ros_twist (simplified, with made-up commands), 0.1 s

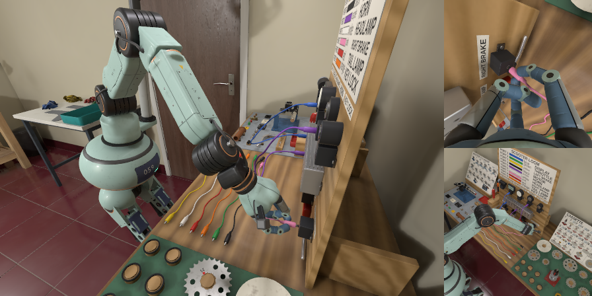R 660 -186 908, 63 19 -76, -78 20 -59, 18, tips 0 28 102, 11 0 142, -11 1 143. Base. Camera 658 -554 1305, -35 80 -48, 92 38 -4

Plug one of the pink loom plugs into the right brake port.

twist: {linear: {x: 0.016, y: -0.002, z: 0.005}, angular: {x: 0.50, y: -0.01, z: 0.00}}
gripper: {position: 0.003}
thumb: {thumb_x: 0.000, thumb_y: 0.000, thumb_z: 0.000}
index: {index_x: 0.000, index_y: 0.000, index_z: 0.000}
middle: {middle_x: 0.000, middle_y: 0.000, middle_z: 0.000}
cmd_vel: {linear: {x: 0.000, y: 0.000}, angular: {z: 0.00}}
